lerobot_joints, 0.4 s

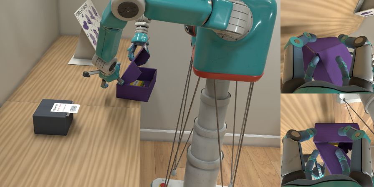R joints 60 68 -79 122 -95 45 112, 362 -172 886, 2 50 -87, -66 66 36, 62, tips 0 -37 123, 38 0 123, 0 37 123, -38 0 123. L joints 99 38 -135 98 -125 -25 92, 441 63 889, 3 -78 -63, 89 -27 37, 61, tips 0 38 123, 38 0 123, 0 -36 123, -37 0 123. Torso joints 477. Base. Camera 210 1267 1433, 8 -89 -45, -99 -12 6
{"right_j1.pos": 60.1, "right_j2.pos": 67.6, "right_j3.pos": -79.4, "right_j4.pos": 122.0, "right_j5.pos": -94.8, "right_j6.pos": 44.8, "right_j7.pos": 111.8, "right_grip.pos": 49, "right_thumb_x.pos": 0.0, "right_thumb_y.pos": -37.5, "right_thumb_z.pos": 123.0, "right_index_x.pos": 37.7, "right_index_y.pos": 0.0, "right_index_z.pos": 123.0, "right_middle_x.pos": 0.0, "right_middle_y.pos": 37.5, "right_middle_z.pos": 123.1, "right_ring_x.pos": -37.7, "right_ring_y.pos": 0.0, "right_ring_z.pos": 122.8, "left_j1.pos": 99.2, "left_j2.pos": 38.4, "left_j3.pos": -135.1, "left_j4.pos": 97.7, "left_j5.pos": -124.9, "left_j6.pos": -24.7, "left_j7.pos": 92.2, "left_grip.pos": 48, "left_thumb_x.pos": 0.0, "left_thumb_y.pos": 37.7, "left_thumb_z.pos": 123.0, "left_index_x.pos": 37.9, "left_index_y.pos": 0.0, "left_index_z.pos": 123.4, "left_middle_x.pos": 0.0, "left_middle_y.pos": -36.4, "left_middle_z.pos": 122.5, "left_ring_x.pos": -37.4, "left_ring_y.pos": 0.0, "left_ring_z.pos": 123.3, "t1.pos": 477.1, "forward.pos": 0.0, "left.pos": 0.0, "turn_left.pos": 0.0}

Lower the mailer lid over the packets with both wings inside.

{"right_j1.pos": 59.7, "right_j2.pos": 65.9, "right_j3.pos": -79.8, "right_j4.pos": 121.0, "right_j5.pos": -96.2, "right_j6.pos": 44.6, "right_j7.pos": 112.4, "right_grip.pos": 49, "right_thumb_x.pos": 0.0, "right_thumb_y.pos": -37.7, "right_thumb_z.pos": 123.0, "right_index_x.pos": 37.9, "right_index_y.pos": 0.0, "right_index_z.pos": 123.0, "right_middle_x.pos": 0.0, "right_middle_y.pos": 37.6, "right_middle_z.pos": 123.2, "right_ring_x.pos": -37.5, "right_ring_y.pos": 0.0, "right_ring_z.pos": 122.6, "left_j1.pos": 98.7, "left_j2.pos": 38.4, "left_j3.pos": -134.8, "left_j4.pos": 97.5, "left_j5.pos": -124.8, "left_j6.pos": -24.2, "left_j7.pos": 91.5, "left_grip.pos": 52, "left_thumb_x.pos": 0.0, "left_thumb_y.pos": 38.1, "left_thumb_z.pos": 123.6, "left_index_x.pos": 37.6, "left_index_y.pos": 0.0, "left_index_z.pos": 123.4, "left_middle_x.pos": 0.0, "left_middle_y.pos": -41.4, "left_middle_z.pos": 123.5, "left_ring_x.pos": -37.8, "left_ring_y.pos": 0.0, "left_ring_z.pos": 123.4, "t1.pos": 477.0, "forward.pos": 0.0, "left.pos": 0.0, "turn_left.pos": 0.0}
